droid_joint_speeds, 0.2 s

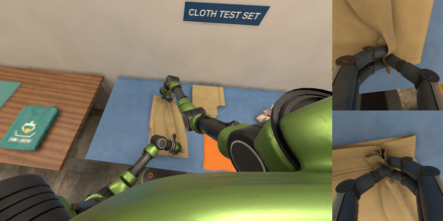R joints -2 29 51 27 -70 106, 639 -184 833, -7 -20 -98, -36 -91 21, 0, tips 0 -4 140, 12 8 144, -12 8 145. L joints -53 -11 98 49 -64 107, 225 -130 833, -7 -19 -98, -37 -91 21, 0, tips 0 5 141, 12 -8 144, -12 -8 145. Torso joints 728. Base. Head -15 62. Camera 96 -17 1715, 45 -12 -88, -26 -97 0

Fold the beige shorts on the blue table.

[0.03, -0.04, 0.08, 0.00, -0.04, -0.02, 1.00, 0.000, -0.098, 0.057, 0.000, 0.085, 0.042, 0.000, 0.086, 0.042, -0.04, 0.02, -0.02, -0.01, 0.03, 0.04, 1.00, 0.000, 0.096, 0.058, 0.000, -0.083, 0.039, 0.000, -0.083, 0.042, 0.000, 0.000, 0.000, 0.00, 0.00, 0.00]
